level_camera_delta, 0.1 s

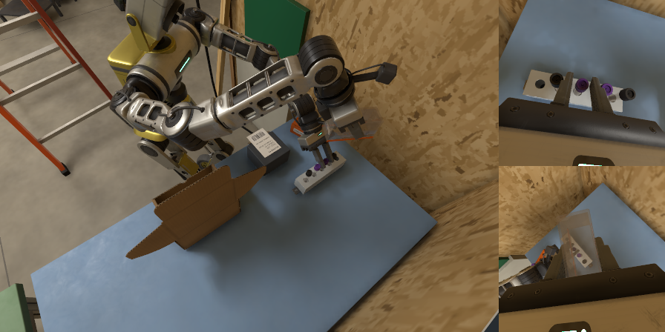R 233 423 353, 57 82 6, 10 0 -100, 44. L 259 708 427, 43 68 -59, -81 0 -59, 29. Base. Camera 1656, 0 86 50, 100 1 0

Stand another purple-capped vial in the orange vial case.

R500500500500500500490 L500500500500500500471 B500500500
